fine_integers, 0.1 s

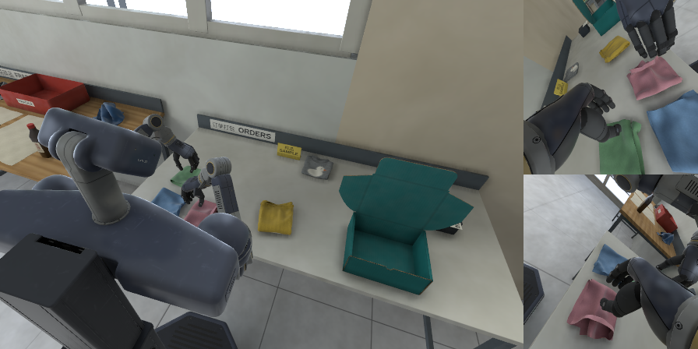R 402 51 132, 0 0 -100, 9 100 0, 34, tips 15 23 124, 21 71 125, 4 72 125, -13 72 122, -28 74 110. L 571 170 140, -1 0 -100, -9 100 0, 34, tips 15 -22 125, 21 -71 126, 4 -71 125, -12 -72 121, -27 -74 109. Base. Camera -233 -363 923, 73 17 -66, 26 -97 4
40234,5099,13238,1423,31365,34,3354,1539,2278,12428,2117,7115,12535,369,7150,12535,-1259,7157,12180,-2755,7385,10956,57085,16956,14001,1412,-31323,19,3371,1473,-2221,12468,2092,-7083,12565,362,-7102,12502,-1234,-7177,12139,-2726,-7394,10913,0,0,0

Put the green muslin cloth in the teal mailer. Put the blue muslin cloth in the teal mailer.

40260,5140,13229,1423,31366,38,3373,1549,2270,12429,2118,7174,12496,372,7167,12483,-1256,7161,12177,-2804,7392,10958,57107,17010,13980,1412,-31321,20,3352,1451,-2198,12484,2089,-7091,12564,365,-7107,12498,-1251,-7228,12131,-2780,-7432,10907,1233,5437,-201
